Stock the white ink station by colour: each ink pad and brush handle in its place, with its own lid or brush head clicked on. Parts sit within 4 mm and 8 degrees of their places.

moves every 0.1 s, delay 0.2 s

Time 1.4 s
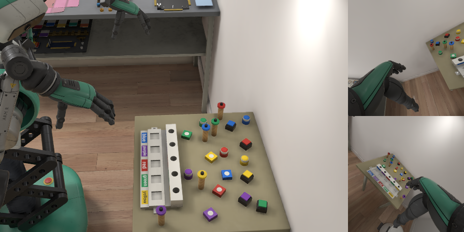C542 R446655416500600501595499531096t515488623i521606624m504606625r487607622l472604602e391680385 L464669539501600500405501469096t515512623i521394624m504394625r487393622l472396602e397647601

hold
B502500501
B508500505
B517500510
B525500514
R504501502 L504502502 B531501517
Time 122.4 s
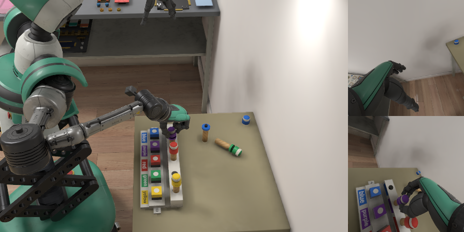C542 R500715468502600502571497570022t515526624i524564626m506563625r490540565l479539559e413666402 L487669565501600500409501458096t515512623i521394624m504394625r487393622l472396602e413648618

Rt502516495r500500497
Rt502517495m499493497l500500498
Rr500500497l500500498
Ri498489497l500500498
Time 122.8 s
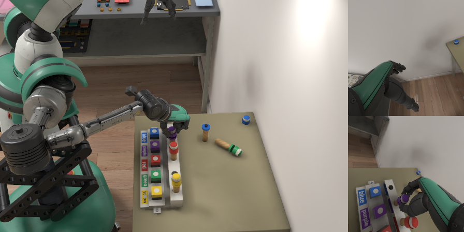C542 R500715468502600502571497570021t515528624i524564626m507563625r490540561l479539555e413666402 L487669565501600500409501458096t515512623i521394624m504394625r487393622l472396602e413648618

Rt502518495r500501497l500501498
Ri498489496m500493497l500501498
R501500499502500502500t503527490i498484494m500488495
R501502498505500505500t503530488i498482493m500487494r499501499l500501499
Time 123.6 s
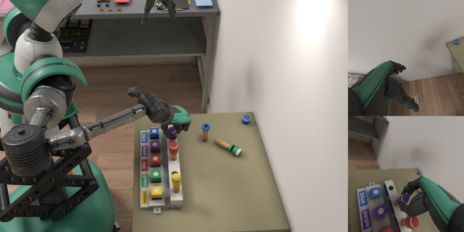C542 R501716468498600507571497570019t515529624i525564626m506563625r490541557l478541551e414667402 L487669565501600500409501458096t515512623i521394624m504394625r487393622l472396602e413648618

R499517498
hold
R500515499499499502500
hold
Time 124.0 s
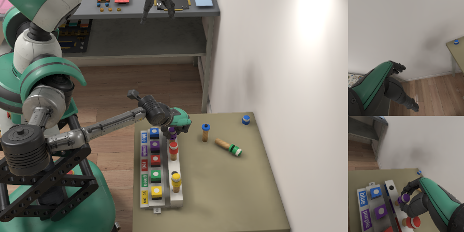C542 R500717467498600509571495570018t515530624i525563625m507562624r490542556l478542551e414667402 L486668565501600500409501458096t515512623i521394624m504394625r487393622l472396602e413648618

hold
R499508499t503530488i496484494m499487495r500501500
R500502500t503527490i496485495m499488496
R500500501t502525491i497486495m499489496
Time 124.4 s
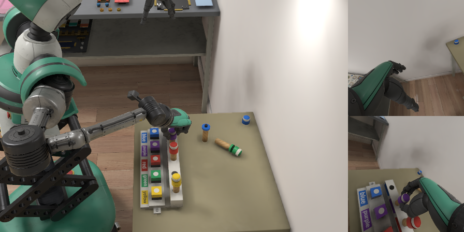C542 R501718467498600509571495570018t515529624i525563625m507562624r490542556l478542551e414667402 L486668565501600500409501458096t515512623i521394624m504394625r487393622l472396602e413648618

R500500500t502520494i498488497m499491497
hold
Ri497488496
Rt502521493
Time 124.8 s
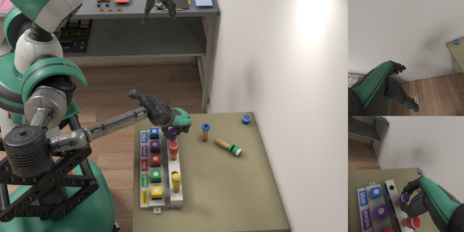C542 R501717467496600508571497570019t515529624i525564626m506563625r490543556l478542551e415667402 L487669565501600500409501458096t515512623i521394624m504394625r487393622l472396602e413648618

hold
Re500495501
Re499486504
Re499478506
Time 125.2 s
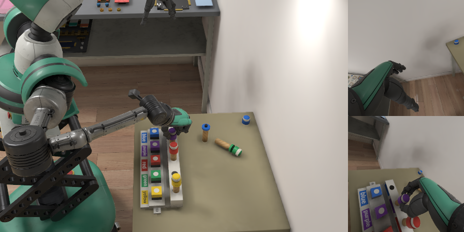C542 R501717467496600508571497571020t515529624i524564626m506563625r490543556l478542551e415667402 L487668565501600500409501458096t515512623i521394624m504394625r487393622l472396602e413648618

Re499475508
Re499474509
Re500475510
Re501477510
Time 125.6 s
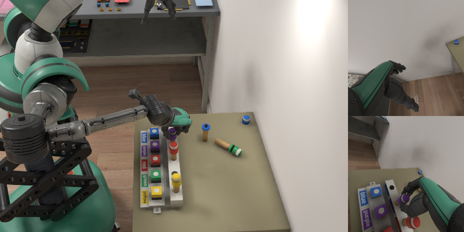C542 R501717468496600508571497571020t515529624i524564626m506563625r490543556l478542551e414659404 L487669565501600500409501458096t515512623i521394624m504394625r487393622l472396602e413648618

hold
hold
hold
Rt502517495i498490497m500492497
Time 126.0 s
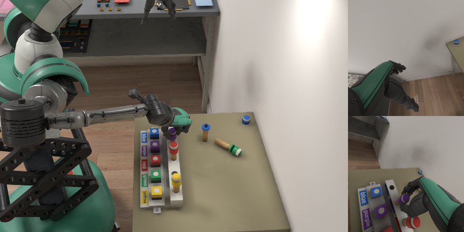C542 R501717468497600508571497571020t515529624i524564626m506563625r490543556l478542551e414650408 L487669565501600500409501458096t515512623i521394624m504394625r487393622l472396602e413648618

R499500500t501507499i499496499m500497499
R499499500t500499500i500501500m500501500
Rt500499500
R500498499t500499500i500502500m500502500
R500496500t500498500i500502500m500502500
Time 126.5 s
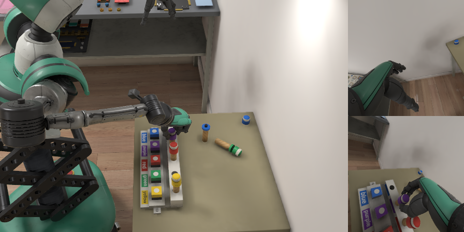C542 R500717468497600508571497571022t515527624i524564626m506563625r490543556l478542551e414651408 L487669565501600500409501458096t515512623i521394624m504394625r487393622l472396602e413648618

R500490500t500496500i500506500m500506500r500499501l500500501
R500484500500501500500t500490500i499511500m500512500r500497503l500499504e497495502
R502481501500502500500t500487500i499514499m500515500r500497504l501497504e498493503
R505481503500504500500r500499506l500499504e501493504
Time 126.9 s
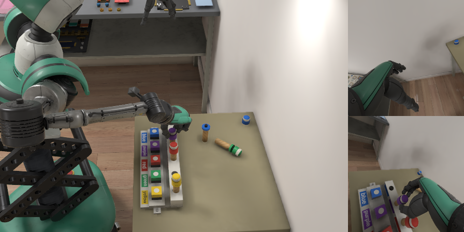C542 R500714468497600508571497571030t515524624i525570626m506568625r490542557l478542551e414650408 L487669565501600500409501458096t515512623i521394624m504394625r487393622l472396602e413648618

R514486507501510501500i500505500r500500504e508487507
R524491511501518501500r500499503l500500502
R532496516501525500500r500500502e525470521
R537500520501528500500r500500502l501500502e531469527
